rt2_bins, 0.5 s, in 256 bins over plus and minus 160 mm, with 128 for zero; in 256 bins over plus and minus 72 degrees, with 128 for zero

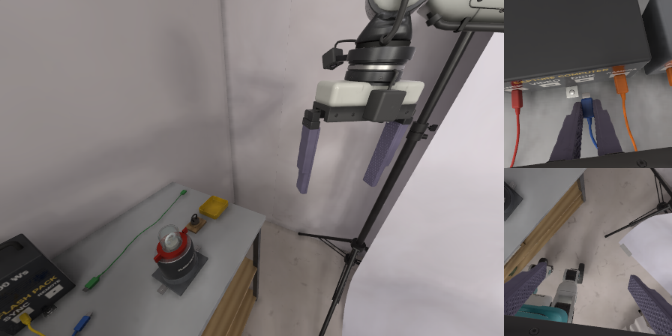R 387 -211 1210, 0 0 -100, 0 -100 0, 128. L 170 669 851, 21 30 -93, 82 -58 0, 17. Base. Camera 159 -14 1391, 85 -13 -51, -16 -99 0

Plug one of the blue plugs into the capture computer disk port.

0 128 128 128 128 128 128 0 137 139 128 128 128 128 255 128 128 128
